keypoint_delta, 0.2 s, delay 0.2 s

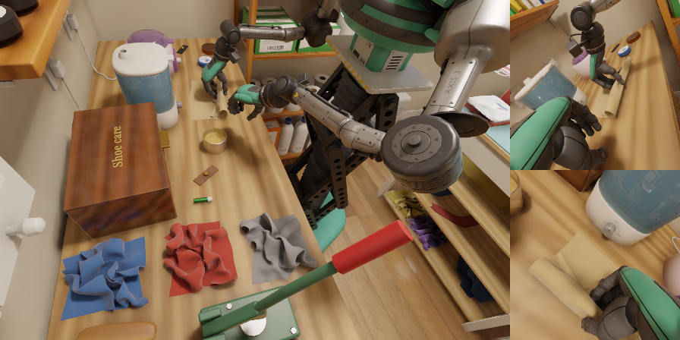R -79 585 830, 29 95 9, -91 30 -27, 15, tips 15 26 126, 22 58 126, 3 55 128, -12 59 121, -28 49 109. L 19 513 641, -18 97 16, 72 24 -65, 24, tips 15 -27 125, 21 -67 126, 4 -67 125, -13 -67 122, -27 -69 109. Base. Camera 614, 7 78 63, 100 -10 0

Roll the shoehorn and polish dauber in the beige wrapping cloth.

R480511493537473512569473521t500514497i499494498m501492497r499501500 L500500500497499503503501497t500500500i501500499m500500500r500500500l500500500 B500500500
